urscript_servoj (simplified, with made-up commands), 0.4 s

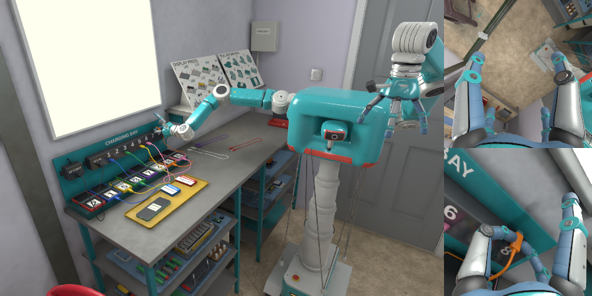R joints 51 91 -85 75 -162 79 33, 365 -863 209, -1 -100 -10, -100 1 -1, 11, tips 0 -11 111, 86 0 116, 0 13 112, -86 0 116. L joints 127 36 -104 32 -52 113 -68, 538 218 488, 0 -1 -100, 0 -100 1, 126, tips 0 73 123, 73 0 123, 0 -73 123, -73 0 123. Torso joints 515. Base. Camera 1344 216 741, -76 -50 -42, -55 84 -2
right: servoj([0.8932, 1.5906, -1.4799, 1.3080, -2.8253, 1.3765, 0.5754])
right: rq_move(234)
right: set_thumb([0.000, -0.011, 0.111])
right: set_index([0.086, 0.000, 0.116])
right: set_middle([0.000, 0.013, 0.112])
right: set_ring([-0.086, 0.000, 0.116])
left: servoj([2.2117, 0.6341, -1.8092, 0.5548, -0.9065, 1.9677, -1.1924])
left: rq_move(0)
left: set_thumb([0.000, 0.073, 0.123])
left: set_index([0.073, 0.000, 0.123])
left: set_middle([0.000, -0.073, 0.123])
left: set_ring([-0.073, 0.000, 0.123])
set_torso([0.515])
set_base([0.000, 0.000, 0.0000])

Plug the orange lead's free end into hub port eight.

right: servoj([0.9101, 1.6566, -1.4202, 1.4546, -2.5880, 1.3511, 0.4879])
right: rq_move(255)
right: set_thumb([0.000, 0.002, 0.100])
right: set_index([0.078, 0.000, 0.120])
right: set_middle([0.000, -0.008, 0.094])
right: set_ring([-0.077, 0.000, 0.121])
left: servoj([2.2114, 0.6326, -1.8094, 0.5522, -0.9067, 1.9683, -1.1933])
set_base([0.000, 0.000, -0.0001])
